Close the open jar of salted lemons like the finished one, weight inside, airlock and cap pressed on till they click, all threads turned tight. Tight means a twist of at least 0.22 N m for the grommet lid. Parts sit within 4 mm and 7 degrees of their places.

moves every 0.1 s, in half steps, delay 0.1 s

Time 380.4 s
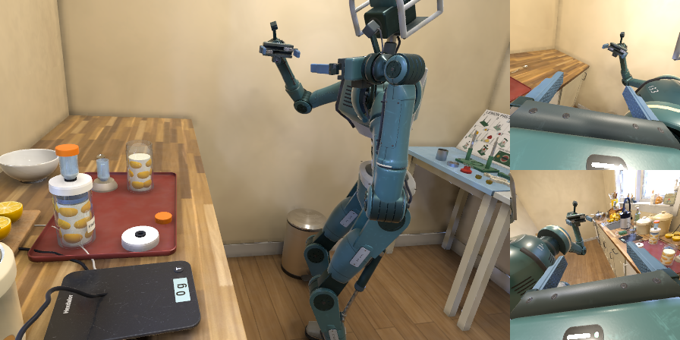C521 R524510568508507401400500492110e563563646 L550512479450506587586488550110e583584431

hold
B503500504
B510501513
B521503527
B531505540
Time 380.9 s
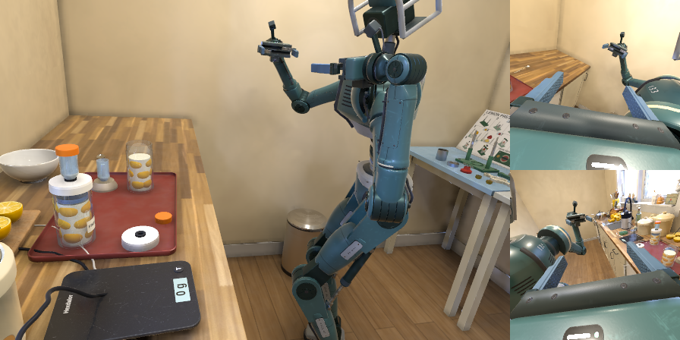C521 R520510565512507401401499488110e555563644 L549512477447506585584488553110e583584430

B540506552
B547507561
B552509569
B556510574
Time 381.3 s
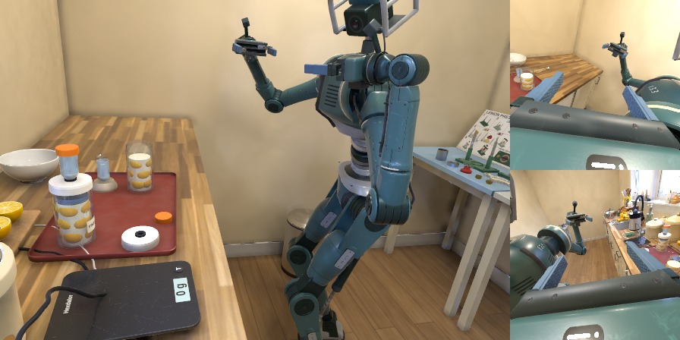C521 R493510544532507406405500468110e518563632 L540512464431507572571488569110e584584426

B558510577
B557510575
B556510573
B552509567
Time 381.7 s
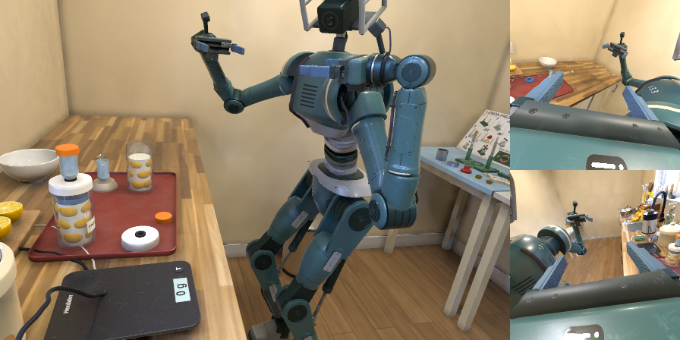C521 R470510516552507415415500448110e474563607 L533512448417507555554488583110e585584421

B545507560
B537506550
B529504539
B519503525
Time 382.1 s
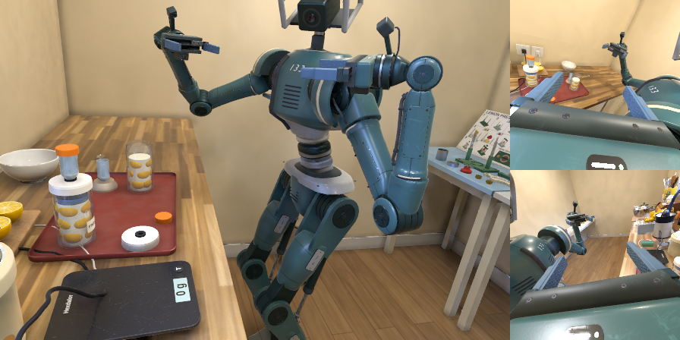C521 R460510496564507423423500436110e449563584 L531512438410506543542488590110e586584418

B509501512
hold
hold
hold
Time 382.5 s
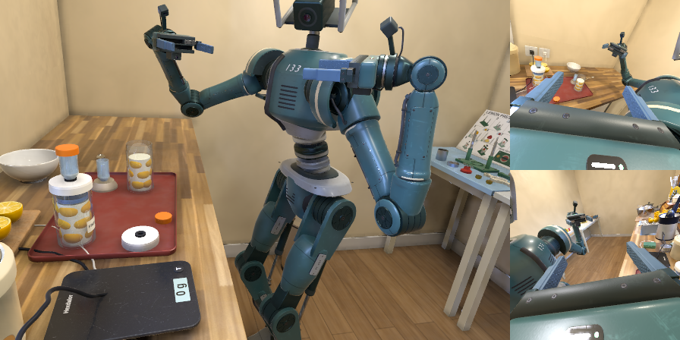C521 R459510495564507424424500436110e445563581 L532512438409506542541488590110e587584418

hold
R494510492506502500460 L490496498502504504482
R486522486514504500460 L480490496504508508500
R470544472526508502460 L460480492510516516500
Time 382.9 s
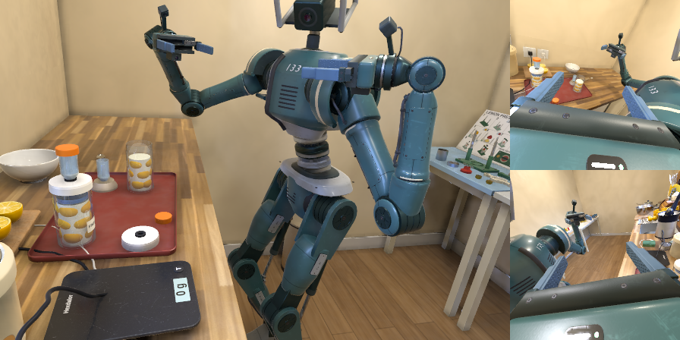C521 R458513493563511423423503437100e445562581 L530511437410503544544488589099e586584418

R458562458536514504460 L442474486516522520500
R450574450542520504460 L422478480522524520500
R446580448546526504460 L408486478524526516500
R442582446544528504468 L398504476526524502500
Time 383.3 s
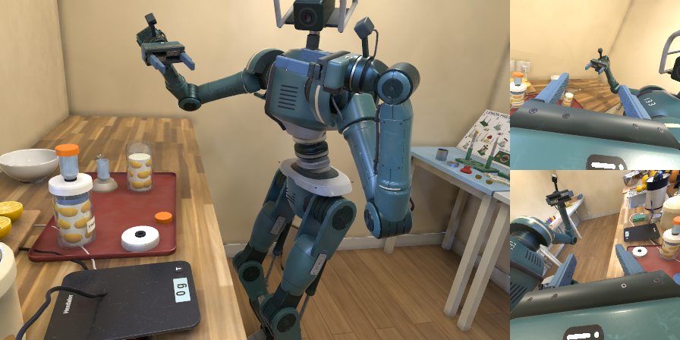C521 R448528483552535422415518451064e442556580 L514506433421484559561483578092e578586417

R442584446542532504500 L392524474526524484500
R442582446540534504500 L398546476524520466500
R442580446538538506500 L406562480518516452500
R442580448534540506500 L418572482512510442500
